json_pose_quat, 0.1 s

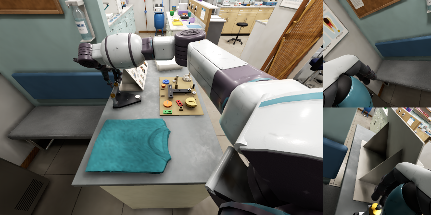R 851 -342 117, 0 -1 -100, 37 -93 1, 35, tips 21 30 153, 33 86 155, 9 85 155. L 721 175 467, 0 0 -100, -100 0 0, 119, tips 22 14 152, 30 -130 154, 6 -130 154. Base. Head -47 45. Camera 169 -59 569, 48 -51 -71, -73 -68 0
{"right": {"position": [0.851, -0.342, 0.117], "rotation": [0.007, 0.982, 0.186, -0.002], "gripper": 0.035, "thumb": [0.021, 0.030, 0.153], "index": [0.033, 0.086, 0.155], "middle": [0.009, 0.085, 0.155]}, "left": {"position": [0.721, 0.175, 0.467], "rotation": [0.001, -0.707, 0.707, -0.002], "gripper": 0.119, "thumb": [0.022, 0.014, 0.152], "index": [0.030, -0.130, 0.154], "middle": [0.006, -0.130, 0.154]}, "base": [0.000, 0.000, 0.000], "head": [-0.818, 0.794]}

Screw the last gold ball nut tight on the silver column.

{"right": {"position": [0.849, -0.344, 0.117], "rotation": [0.002, 0.906, 0.423, 0.002], "gripper": 0.033, "index": [0.033, 0.085, 0.155]}, "left": {"rotation": [0.002, -0.707, 0.707, -0.002]}}
